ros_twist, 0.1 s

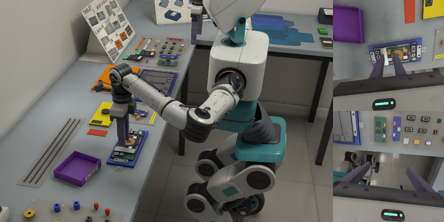R 285 -360 964, 0 0 -100, 0 -100 0, 128. L 375 442 877, 1 0 -100, 6 -100 0, 29. Base. Camera -58 1503 1726, 21 -82 -54, -96 -26 2

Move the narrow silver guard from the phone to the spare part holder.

right_twist: {linear: {x: 0.000, y: 0.000, z: 0.000}, angular: {x: 0.00, y: 0.00, z: 0.00}}
right_gripper: {position: 0.128}
left_twist: {linear: {x: -0.071, y: 0.046, z: -0.060}, angular: {x: 0.00, y: 0.00, z: 0.00}}
left_gripper: {position: 0.029}
cmd_vel: {linear: {x: 0.000, y: 0.000}, angular: {z: 0.00}}
